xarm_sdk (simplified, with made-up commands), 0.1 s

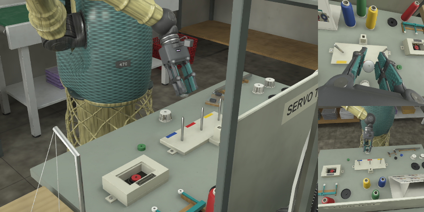R 561 102 155, 60 11 -79, 17 -99 0, 32. Camera 1599 -402 675, -83 33 -45, 37 93 1
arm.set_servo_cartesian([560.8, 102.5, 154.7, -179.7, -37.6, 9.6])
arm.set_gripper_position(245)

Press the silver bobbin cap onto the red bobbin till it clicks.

arm.set_servo_cartesian([588.6, 49.4, 152.6, -179.7, -37.6, 12.1])
arm.set_gripper_position(173)
